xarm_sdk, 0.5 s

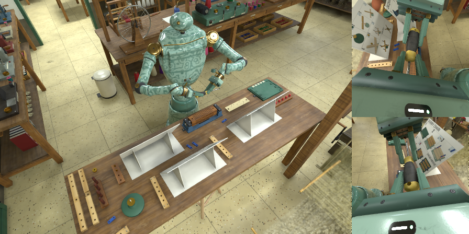R 476 -13 279, 8 90 -43, 93 8 35, 33. L 470 42 282, 29 -78 -55, -93 -8 -37, 26. Base. Camera 1501 -458 1279, -65 16 -74, 30 95 -6
right.set_servo_cartesian([476.2, -13.2, 279.0, 140.8, -56.4, 129.3])
right.set_gripper_position(254)
left.set_servo_cartesian([470.1, 41.9, 282.3, -146.6, -48.4, -111.1])
left.set_gripper_position(204)
base.move(0.0, 0.0, 0.0)

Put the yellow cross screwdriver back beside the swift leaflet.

right.set_servo_cartesian([476.0, -12.5, 278.5, 140.8, -56.4, 129.3])
right.set_gripper_position(447)
left.set_servo_cartesian([469.8, 41.8, 282.6, -146.5, -48.4, -111.3])
left.set_gripper_position(75)
base.move(-0.1, 0.0, 0.0)
